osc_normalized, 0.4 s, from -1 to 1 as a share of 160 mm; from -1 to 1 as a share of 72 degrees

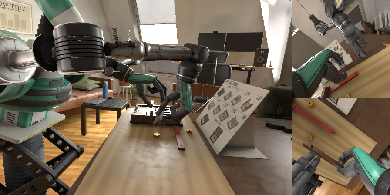R 524 -44 172, -77 2 -64, 64 1 -77, 8, tips 15 35 124, 24 58 125, 5 58 125, -10 43 56, -22 42 51. L 495 44 195, 48 1 -88, -88 1 -48, 31, tips 15 -24 124, 24 -70 125, 7 -70 125, -10 -40 66, -21 -39 60. Base. Camera 545 -659 352, -12 97 -20, 99 14 5

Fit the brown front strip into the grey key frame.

[0.000, 0.000, 0.000, 0.000, 0.000, 0.000, 1.00, 0.000, 0.000, 0.000, 0.000, 0.000, 0.000, 0.000, 0.000, 0.000, 0.000, 0.000, 0.000, 0.000, 0.000, 0.000, -0.029, 0.546, 0.011, -0.006, 0.204, 0.035, 0.34, 0.000, 0.000, 0.000, 0.000, 0.000, 0.000, 0.000, 0.000, 0.000, 0.000, 0.000, 0.000, 0.000, 0.000, 0.000, 0.000, 0.000, 0.000]
